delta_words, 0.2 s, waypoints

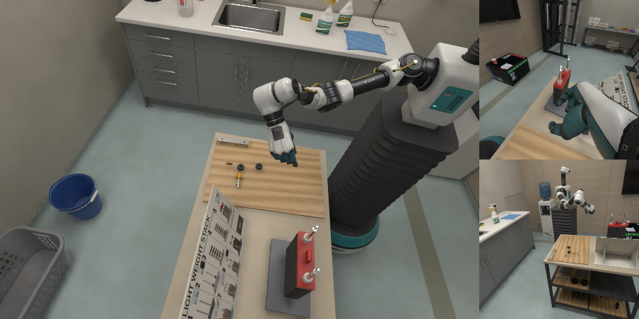R 231 656 506, 53 85 -3, -5 0 -100, 23, tips 15 20 124, 15 73 125, 6 44 75, -10 40 66, -22 39 59. Base. Camera 1048, 6 80 60, 100 -7 0

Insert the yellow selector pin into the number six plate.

R left 1 down 2 near 4 tipaway 0 close 1t500500500i499500500m500500500r500500500l500500500 B498500499
